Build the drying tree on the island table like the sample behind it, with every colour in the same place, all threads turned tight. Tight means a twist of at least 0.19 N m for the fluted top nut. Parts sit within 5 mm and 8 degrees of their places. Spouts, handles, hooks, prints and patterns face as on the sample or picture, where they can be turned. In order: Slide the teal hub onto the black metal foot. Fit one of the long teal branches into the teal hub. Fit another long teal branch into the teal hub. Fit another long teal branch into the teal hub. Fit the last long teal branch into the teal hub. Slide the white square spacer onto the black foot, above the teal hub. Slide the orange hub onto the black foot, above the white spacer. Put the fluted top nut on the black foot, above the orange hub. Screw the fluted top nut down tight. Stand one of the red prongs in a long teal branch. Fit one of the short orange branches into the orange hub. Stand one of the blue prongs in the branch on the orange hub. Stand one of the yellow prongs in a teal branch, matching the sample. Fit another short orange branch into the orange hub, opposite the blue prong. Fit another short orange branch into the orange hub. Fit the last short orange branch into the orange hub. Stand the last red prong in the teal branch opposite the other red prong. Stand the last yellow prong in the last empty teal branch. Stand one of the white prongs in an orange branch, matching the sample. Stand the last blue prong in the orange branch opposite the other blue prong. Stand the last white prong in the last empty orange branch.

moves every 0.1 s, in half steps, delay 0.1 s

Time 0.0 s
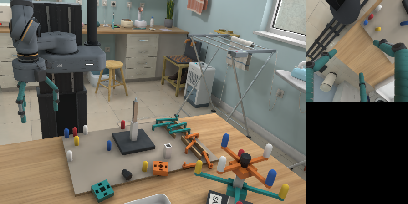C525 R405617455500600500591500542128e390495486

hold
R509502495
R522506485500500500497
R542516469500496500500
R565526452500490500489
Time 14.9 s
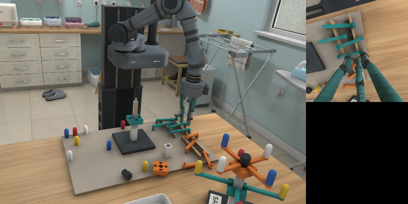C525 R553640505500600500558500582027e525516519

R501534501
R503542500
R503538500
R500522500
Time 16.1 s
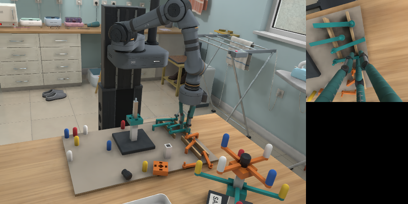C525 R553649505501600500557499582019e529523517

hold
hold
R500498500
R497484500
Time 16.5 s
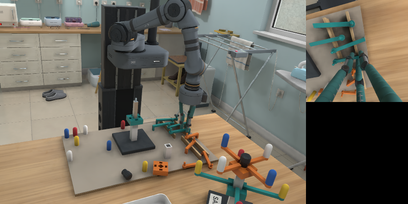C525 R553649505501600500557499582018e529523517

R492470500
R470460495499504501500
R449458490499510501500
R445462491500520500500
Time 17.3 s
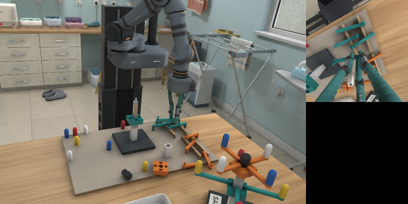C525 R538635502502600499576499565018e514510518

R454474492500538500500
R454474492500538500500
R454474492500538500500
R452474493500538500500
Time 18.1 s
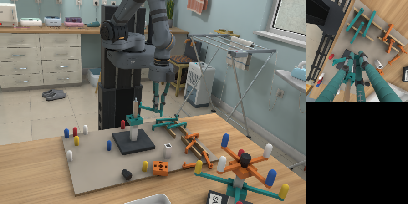C525 R516623499502600497600498508018e492499521

R452476493499538499500e450488517
R452476493500536500500
R454476492500536500500
R455476490500538500500
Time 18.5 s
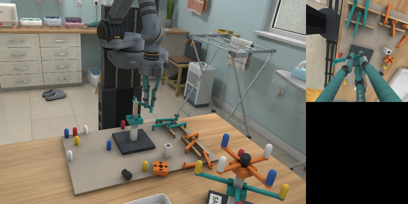C525 R505618497503600496598497480018e482495525

R451476491500538500500
R445476491499532499500
R442478491500528497500
R455494490501520499500
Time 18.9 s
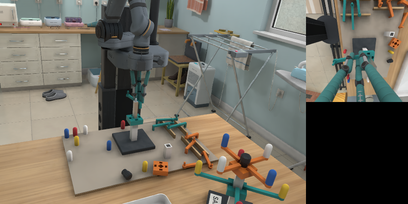C525 R494612495503600495589495455018e472492528

R473510489500514500500
R492522480499516501500
R505522476500520500500
R506514483
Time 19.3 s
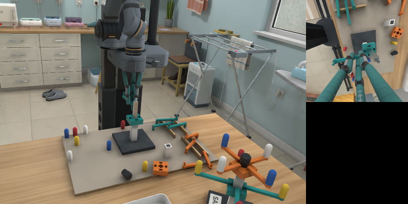C525 R491616491503600495583495444018e472494524

R503504492
hold
hold
R500508500499502501500
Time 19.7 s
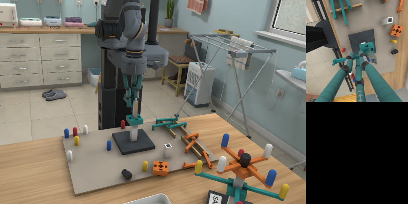C525 R491616490503600495582495443018e472495523

R501516499
R501518499
R501514499
R500514500
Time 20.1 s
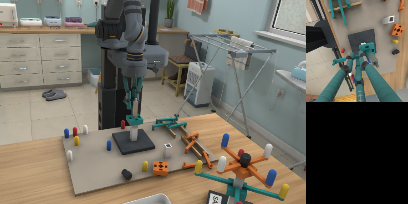C525 R491620490502600494581495442018e474496521

R500514500
R500510500
hold
hold
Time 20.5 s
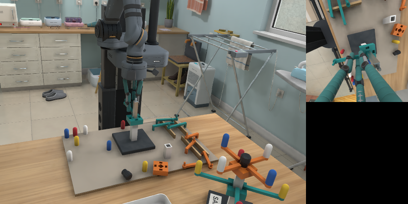C525 R491622490502600494581495442018e475498520

hold
R500506500
R500512500
R500514500
R500512500
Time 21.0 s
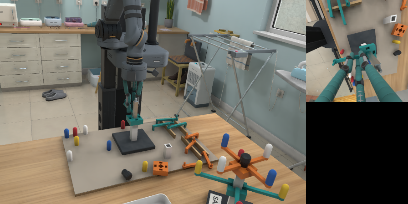C525 R491624489502600494581495442018e475499518

R500506500
R500502500500500500500
R500500500
hold
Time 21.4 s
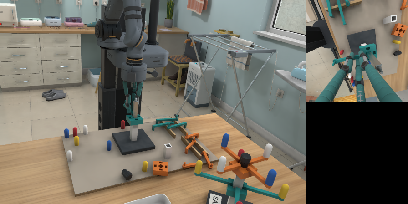C525 R491624489503600494581494442018e475499519

hold
R500500500500500500510
R500500500500500500508
hold
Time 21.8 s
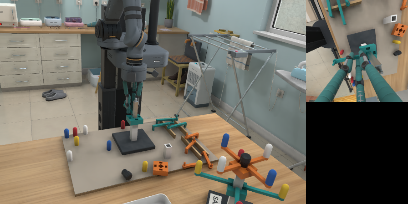C525 R491624489503600494581494442025e475499519

hold
R500490500
R500474500
R514468509500496500500
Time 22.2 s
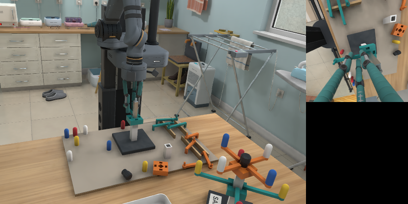C525 R491622490503600494581494442026e475498519

R539480524501488501500
R564498539503478500500
R579516549504468502500
R585532555504464502500
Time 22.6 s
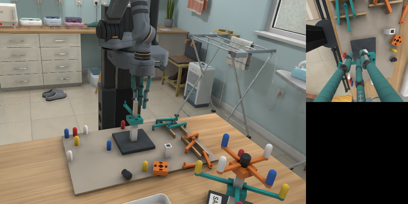C525 R501619496503600495588495452026e478495523

R583546553503462500500
R569558545504466499500
R553568533504470499500
R533566521503474497500
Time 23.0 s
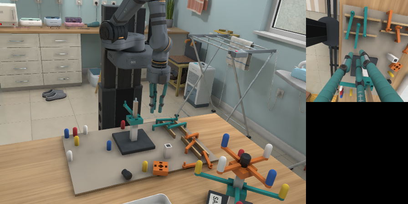C525 R519633507503600499598497480026e500504521

R515556510503482497500
R504536502500490497500
R500514500
hold
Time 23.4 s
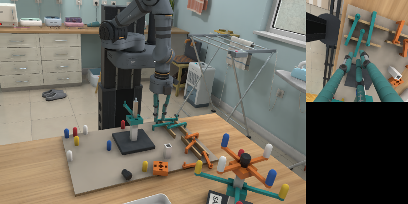C525 R521641509504600500599496489026e505511518

hold
hold
R501518499503498500500
R503534497
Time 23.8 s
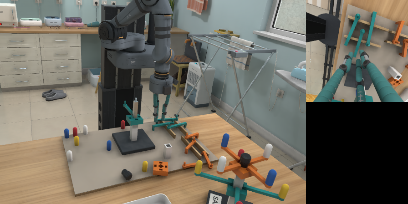C525 R521641509504600500599496489026e504511519

R501540499
R501536499
R500522500
hold
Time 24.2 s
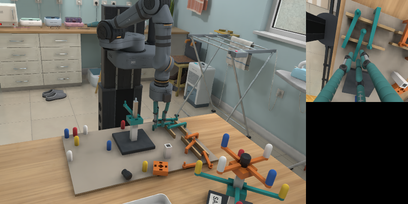C525 R522650508504600501599497490026e506519517

hold
R500500500500500500483
hold
hold
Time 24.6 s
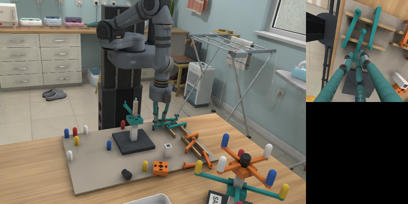C525 R522650508504600501599496490024e506519517

hold
hold
hold
hold
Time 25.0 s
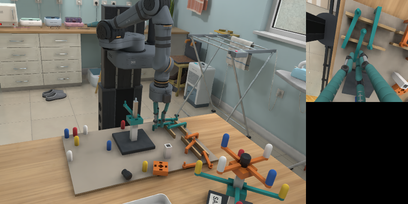C525 R522650508504600501599496490019e506519517

hold
R500498500
R499484499
R496468496
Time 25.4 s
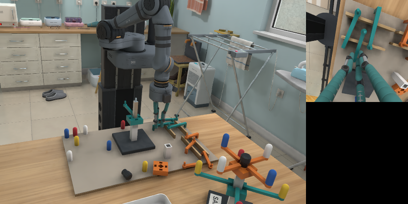C525 R522649508504600501599496490018e506519517

R489450483e477458499
R483438467499500501500e469450496
R476430454496500504500e462446500
R472428450496498507500
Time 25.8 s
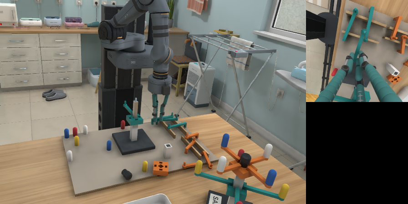C525 R518635502503600499599497490018e499507517

R472426447496498507500
R469428444494500505500
R466436444496500504500
R463448447497500506500
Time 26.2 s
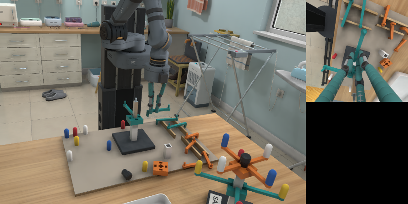C525 R511620490500600496600500491018e488498519

R466474458497500506500
R474496472
R485504487
hold
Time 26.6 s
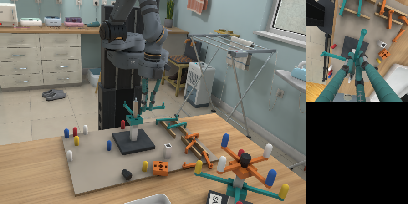C525 R506616484498600495600502491018e485498518

R500500500
hold
hold
hold
R499508499
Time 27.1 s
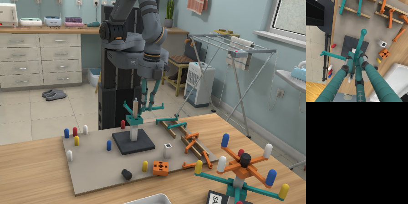C525 R505617483498600495600502491018e485498518

R499516499
R499516499
R497514500
R497518500
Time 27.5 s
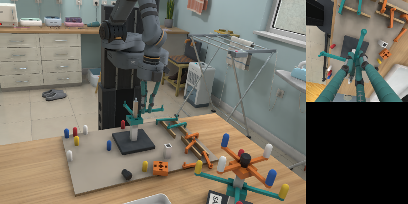C525 R505619483498600495600502491018e486499516

R500522500
R500528500501500499500
R499532499
R499524499
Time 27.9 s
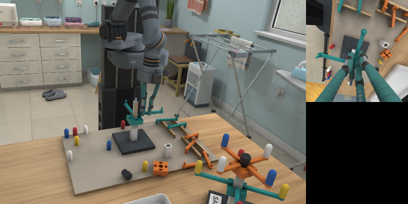C525 R505622483497600494600503491018e487500515

R500512500501500499500
R500508500
hold
hold
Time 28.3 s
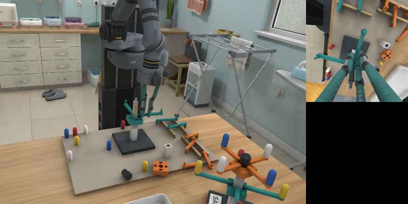C525 R505623483497600494600503491018e487501514

R501514499503500497500
R500522497
R500526497504500496500
R500528497506500495500
